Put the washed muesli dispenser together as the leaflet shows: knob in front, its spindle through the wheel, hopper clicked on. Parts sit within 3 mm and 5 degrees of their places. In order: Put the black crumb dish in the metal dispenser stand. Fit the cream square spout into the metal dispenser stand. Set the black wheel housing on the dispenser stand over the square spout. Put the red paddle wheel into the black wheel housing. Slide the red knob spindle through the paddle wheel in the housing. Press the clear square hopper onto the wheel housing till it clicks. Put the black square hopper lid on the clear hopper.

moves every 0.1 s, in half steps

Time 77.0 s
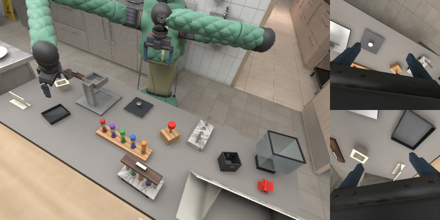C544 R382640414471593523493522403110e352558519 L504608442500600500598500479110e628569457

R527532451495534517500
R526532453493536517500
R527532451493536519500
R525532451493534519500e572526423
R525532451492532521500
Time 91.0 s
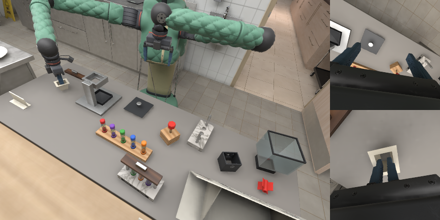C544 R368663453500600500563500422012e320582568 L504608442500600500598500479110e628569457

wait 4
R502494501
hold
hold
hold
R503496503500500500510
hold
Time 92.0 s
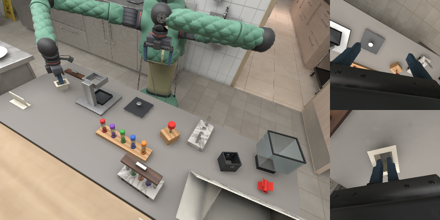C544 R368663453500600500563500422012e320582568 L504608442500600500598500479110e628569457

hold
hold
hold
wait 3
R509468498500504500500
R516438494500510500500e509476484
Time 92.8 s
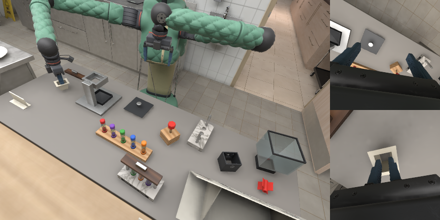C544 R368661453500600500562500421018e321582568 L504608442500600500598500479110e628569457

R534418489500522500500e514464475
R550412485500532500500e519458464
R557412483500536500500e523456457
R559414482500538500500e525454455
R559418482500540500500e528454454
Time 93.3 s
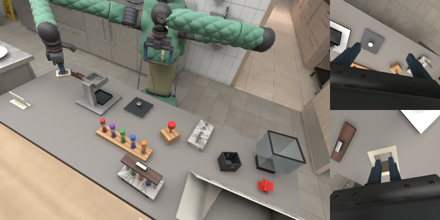C544 R380640449500600500539500408018e325571562 L504608442500600500598500479110e628569457

R560418480500540500500e530452453
R559420482500538500500e532454453
R562420480500538500500e535452452
R559428482500538500500e536454454
R559432482500536500500e536456454
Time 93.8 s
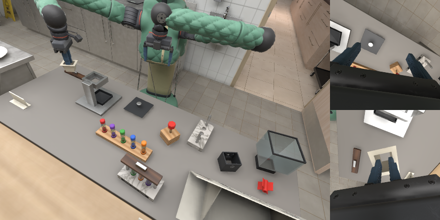C544 R394621443500600500505500400018e332559553 L504608442500600500598500479110e628569457

R554448485500532500500e533464458
R545468488500526500500e528474462
R541490487500524500500e526482462
R550504485500524500500e530484454
R566508480500528500500e539480443
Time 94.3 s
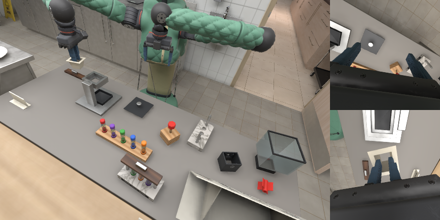C544 R407615439500600500480500402018e339551545 L504608442500600500598500479110e628569457

R584504474498532499500
R582502474498532499500
R573508479500528500500
R550520485500520500500
R529534492500512500500e524504461
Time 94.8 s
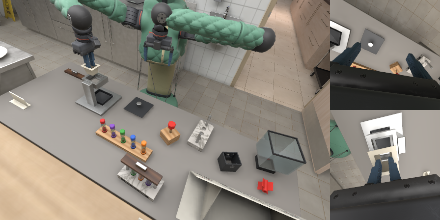C544 R425618433500600500457500410018e348546533 L504608442500600500598500479110e628569457

R513546498e512512472
R504548501
R501544502
R499536502
R501520502
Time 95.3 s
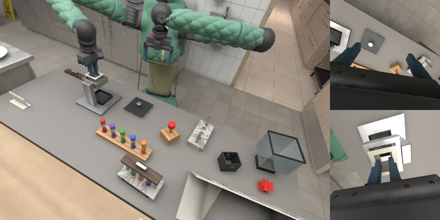C544 R426630432500600500455500411018e349549529 L504608442500600500598500479110e628569457

R501506502
hold
hold
R499498502
R500500500
R502504501
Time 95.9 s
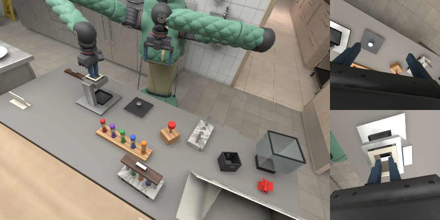C544 R426631432500600500455500411018e349550529 L504608442500600500598500479110e628569457

R501506502
R501508502
R501508502
R501510502
R501510502
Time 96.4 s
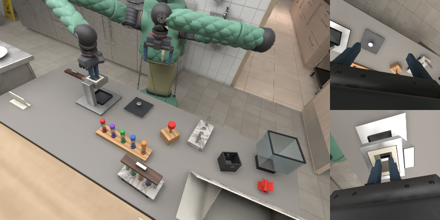C544 R426634432500600500455500411018e348551528 L504608442500600500598500479110e628569457

R501510502
R501508502
R501508502
R501508502e506506485
R501508502e506506485
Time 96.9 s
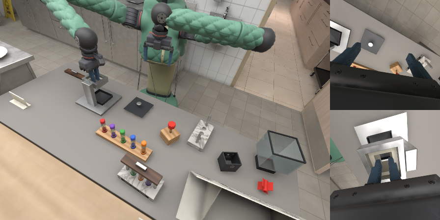C544 R426637432500600500455500411018e348552528 L504608442500600500598500479110e628569457

R502504501e506506487
Re506508487
hold
hold
R501496502500500500494
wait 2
R499498502
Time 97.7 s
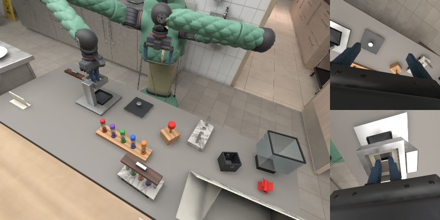C544 R426638432500600500455500411018e349552527 L504608442500600500598500479110e628569457

hold
hold
R501496502
hold
R501492502
R501468502
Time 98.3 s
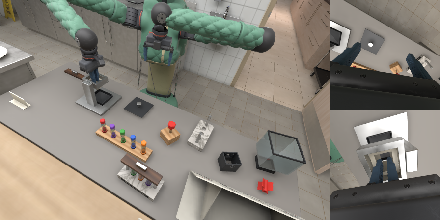C544 R426637432500600500455500411012e348552528 L504608442500600500598500479110e628569457

R501440502
R501434502e508482500
R502446501e509484498
R500468500
hold
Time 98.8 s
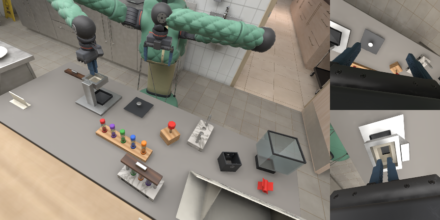C544 R426625432500600500455500411012e349548530 L504608442500600500598500479110e628569457

hold
R501498502
hold
hold
R482484520 L520502481500498500486
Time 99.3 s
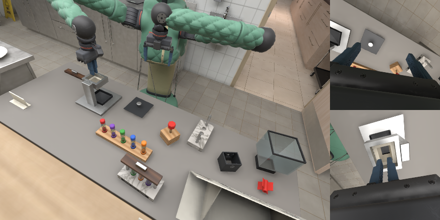C544 R426625432500600500455500411012e349548530 L504608442500600500598500479110e628569457

R460472538 L542510456
R440460558e459506561 L560516436500496500500
R433456566e454508572 L569518426500494500500
R425452572e452514580 L576520418500494500500
R426454570e454520578 L574520417500494500500
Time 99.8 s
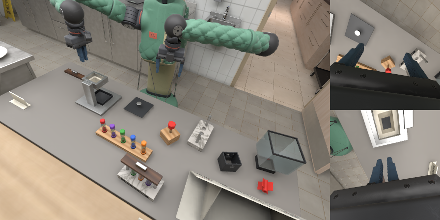C544 R410615447500600500455500411012e338549548 L520613424500600501599500483096e638575461

R423452571e458520581 L577524414498494499500
R423452571e460524580 L574524415498494499500
R425452572e463528579 L576524416
R428454569e466532574 L573522419498496499500
R434456562e473530563 L576524418498494499500
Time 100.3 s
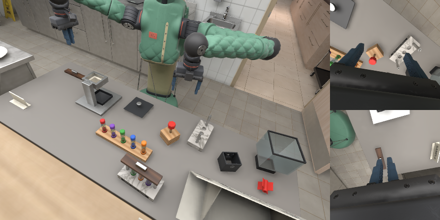C544 R391604465500600499455500411012e327556573 L539619402500600500599500487096e647581465

R443462554e481524551 L573526419500494500500
R457470542 L574526417500494500500
R471480529 L574526417498494499500
R487488517 L574528417498494499500e497516495
R496494507 L576530418498494499500e492512491
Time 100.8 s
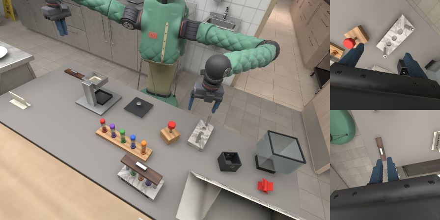C544 R382599473500600500455500411012e323562584 L558627380500600501600500493096e649586466

L573526421498494499500
L573528419
L571530419498496499500
L571532421498494499500
L571532421498494499500
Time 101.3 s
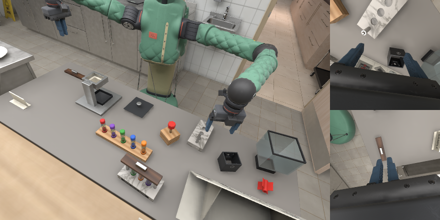C544 R382599473500600500455500411012e323562584 L576636359500600500600500497096e648590464

L571532421498494499500
L564532429e461516470
L553528438498496499500e460514472
L541522453498496499500e464514475
L527516470e467514476
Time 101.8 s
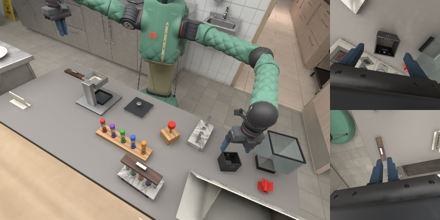C544 R382599473500600500455500411012e323562584 L590644343500600500600500501096e642593459

L513506485e474508482
L504498495
hold
hold
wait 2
L501496504
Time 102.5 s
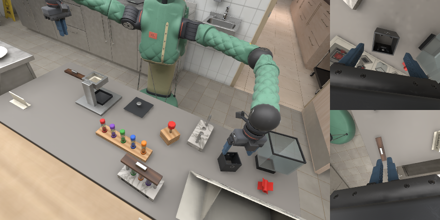C544 R382599473500600500455500411012e323562584 L591644341500600500600500501096e640594458

L501494504
L501494504
hold
R499498502
hold
L499512502
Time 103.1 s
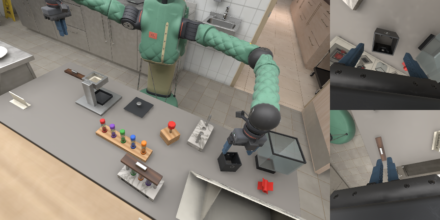C544 R382599473500600500455500411012e323562584 L591644341500600500600500501096e641594459

L500538500
L500554500
L500558500
L499550502
L501542502
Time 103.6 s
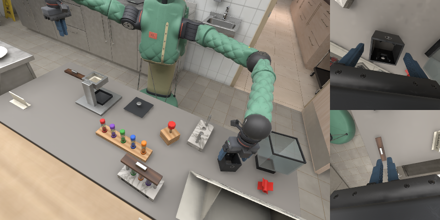C544 R382599473500600500455500411012e323562584 L591657341500600500600500501096e641599458

L501530502
L501514502
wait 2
L499496502
L499496502500498500465
hold
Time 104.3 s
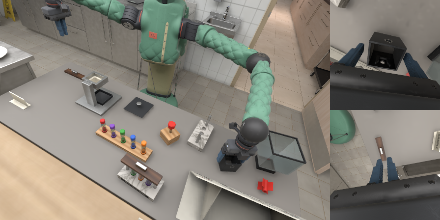C544 R382599473500600500455500411012e323562584 L591661341500600500600500502096e641601458

hold
hold
hold
hold
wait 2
L497466503500502500500
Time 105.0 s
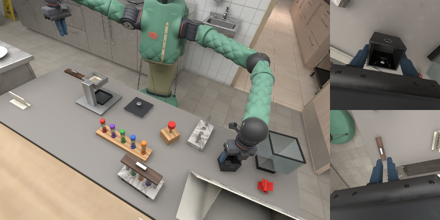C544 R382599473500600500455500411012e323562584 L591661341500600500600500502070e641601458

L492432506
L482400511499504502500e483462493
L474390518500506500500
L462386522500508500500
L448392529502510501500
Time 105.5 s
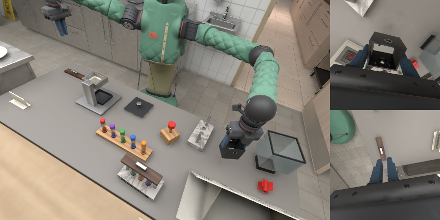C544 R382599473500600500455500411012e323562584 L584636345500600500600500497070e641591459

L433412537502510501500
L418426545500508500500
L408444552500508500500e476476491
L404458558502508501500e472480488
L397470560502508501500e466486482
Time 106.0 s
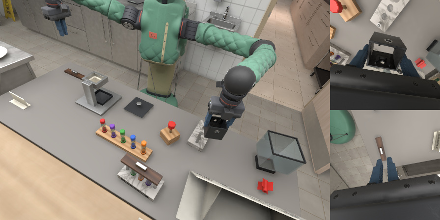C544 R382599473500600500455500411012e323562584 L562621357500600500599500489070e638583458

L395476559500508500500e462492479
L396482557499508502500e462496479
L398486558499508502500e459494478
L397488560502508501500e453494476
L395490559502508501500e449494475
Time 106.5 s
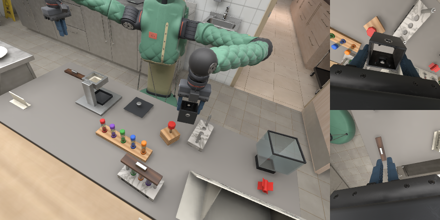C544 R382599473500600500455500411012e323562584 L535617372500600500598500482070e631580455

L395490559500508500500e445494474
L395492559499510502500e443496473
L395492561499510502500e441494475
L400492558501508502500
L398492558500508500500
